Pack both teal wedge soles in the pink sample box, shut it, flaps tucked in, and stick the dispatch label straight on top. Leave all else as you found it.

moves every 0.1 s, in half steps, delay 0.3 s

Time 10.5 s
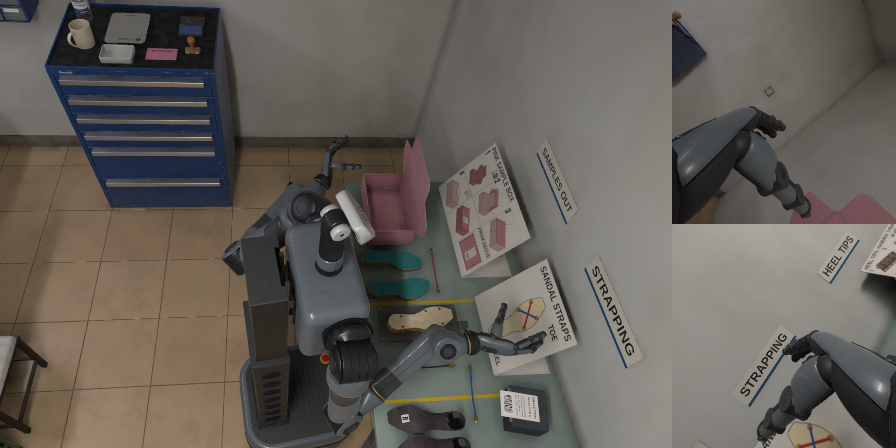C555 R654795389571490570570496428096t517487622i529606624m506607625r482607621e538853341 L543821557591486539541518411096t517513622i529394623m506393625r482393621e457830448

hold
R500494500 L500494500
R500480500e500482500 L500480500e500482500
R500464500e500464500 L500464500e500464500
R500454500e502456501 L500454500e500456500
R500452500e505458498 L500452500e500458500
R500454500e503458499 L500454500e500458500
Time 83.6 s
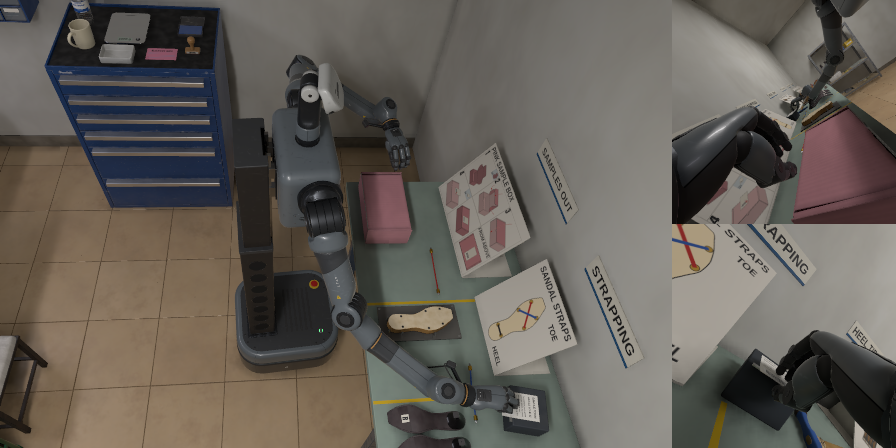C555 R660861353566575491574433490014t517532623i525563624m506563624r487540567e540823405 L587841565518584449473554579018t517470624i525436624m506436625r486436621e494788623

Rt500503500r500500501
Rt500504500i500495500m500496500
Rt500504500i500495500m500495500
Rt499500500m500501500
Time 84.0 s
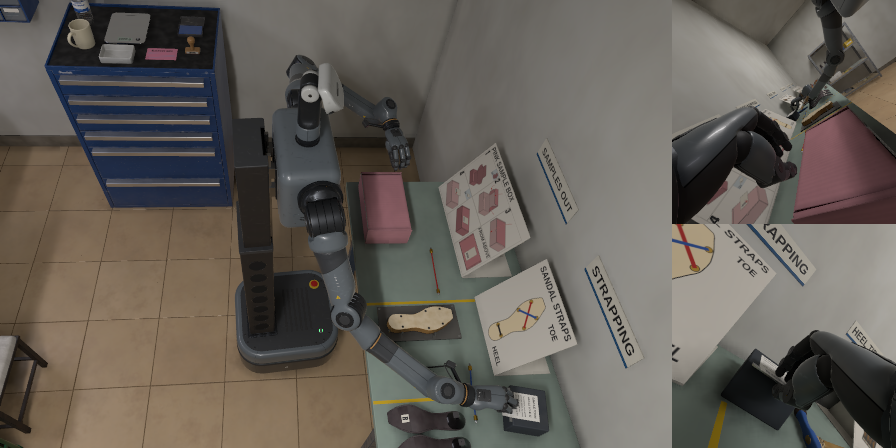C555 R660861353566575491574433490008t517535623i525559625m506559624r487540567e540824405 L587841565518584449473554579018t517470624i525436624m506436625r486436621e494788623

Rt500503499i500499499m500499499r500500499
Rt501507497i500498498m500497498r500500497
Ri500497498
Ri500496499m500496499r500500497
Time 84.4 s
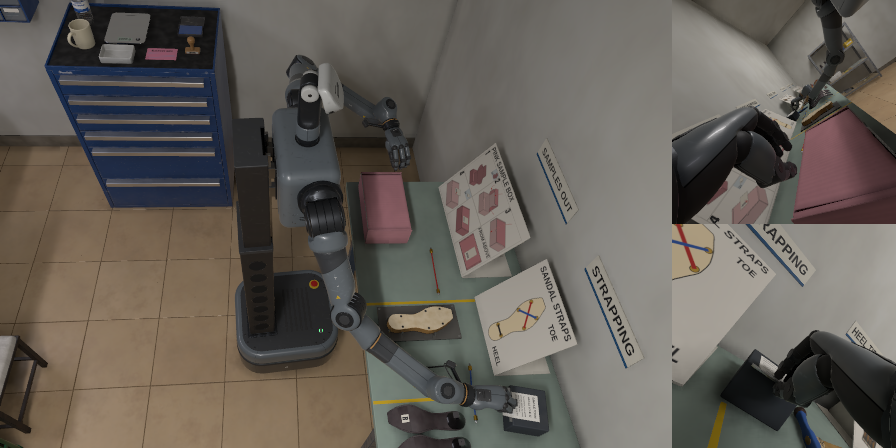C555 R660861353566575491574433490004t517536624i524556625m506557624r487540567e540824405 L587841565518584449473554579018t517470624i525436624m506436625r486436621e494788623

Rt501504499r500500497
Rr500500497
Rr500500497
Rm500496498r500500497
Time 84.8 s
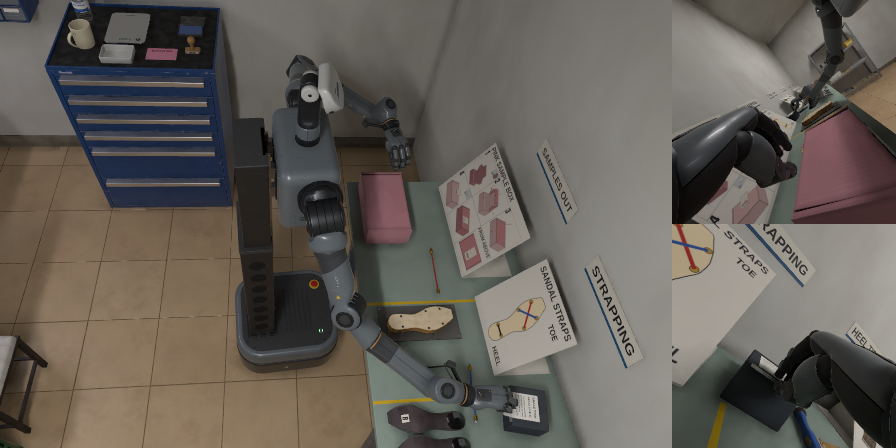C555 R660860353566574491574433490001t517539622i524556624m506557624r487540564e540823405 L587841565518584449473554579018t517470624i525436624m506436625r486436621e494788623

hold
Rr500501497e494498494
R498502500e488492484
Re484488478
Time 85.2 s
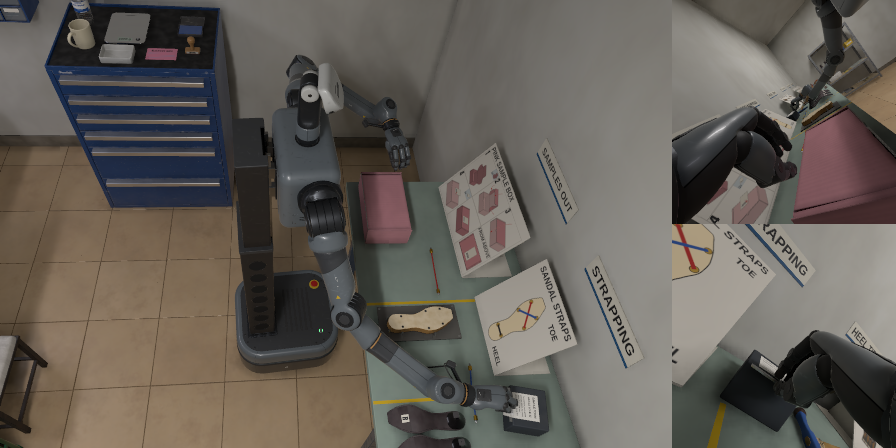C555 R660860353566574491574433490002t517538623i524556625m506557624r487540560e540824405 L587841565518584449473554579018t517470624i525436624m506436625r486436621e494788623

Rr500501499e484488476
Re486488478
R498502498500502500500r500501499e486486478
Re488486480
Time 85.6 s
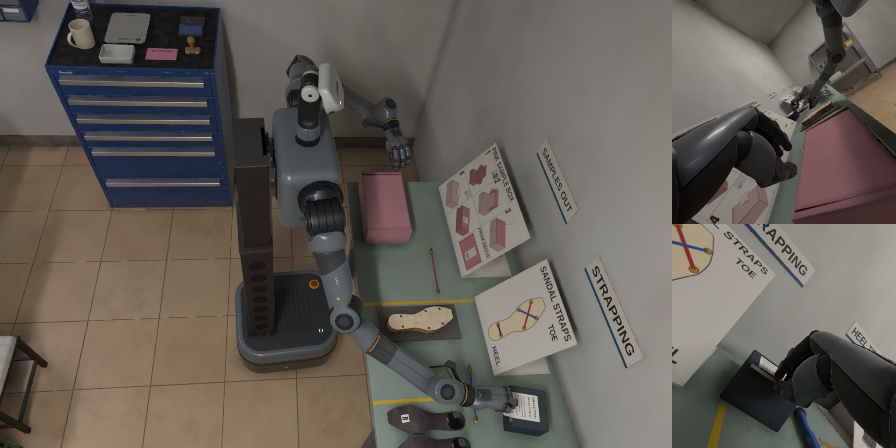C555 R660860353566574491574433490001t517539623i524556625m506557624r487541557e537822401 L587841565518584449473554579018t517470624i525436624m506436625r486436621e494789623

Re490486480
Re490486480
Re492486482
Re494486484
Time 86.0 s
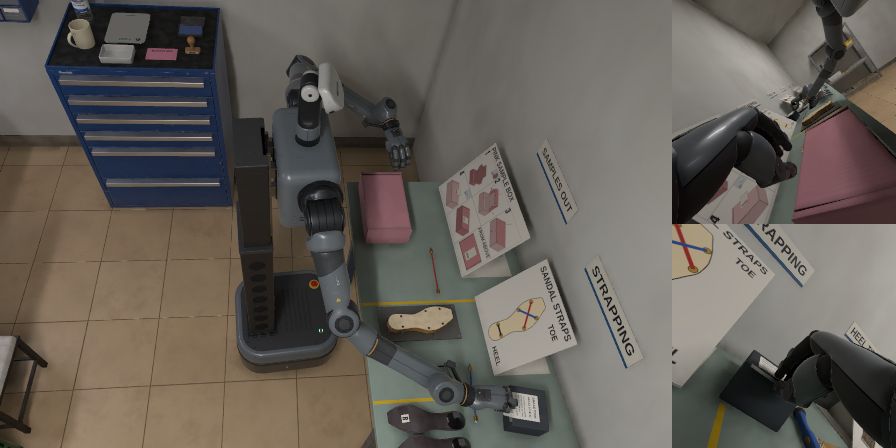C555 R660860353567574491573433490001t517539623i524556625m506556624r486542556e535819397 L587841565518584449473554579018t517470624i525436624m506436625r486436621e494788623

R498502498e494486484
Re494486484
Re496486484
Re496484484
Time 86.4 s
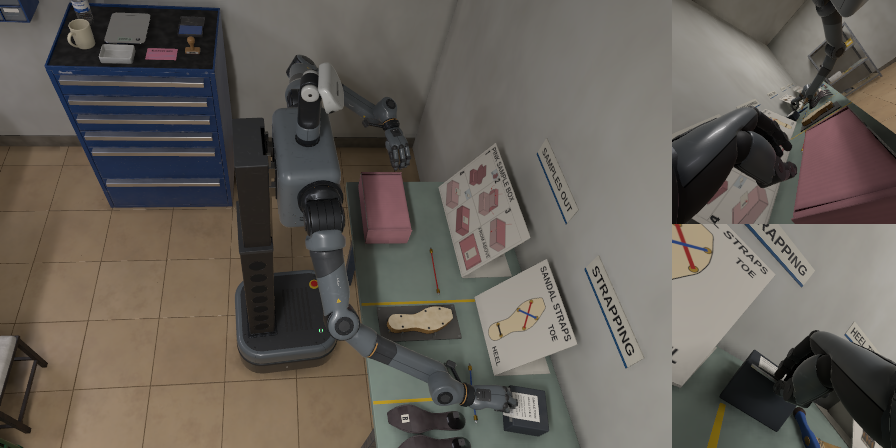C555 R660860354567574491573433490001t517539623i524556625m506557624r486542556e533816393 L587841565518584449473554579018t517470624i525436624m506436625r486436621e494788623

R498502496e496484484
R498500496500500500500e496486486
R494488496500500494500e490496494
R490472498498502488500e478506500
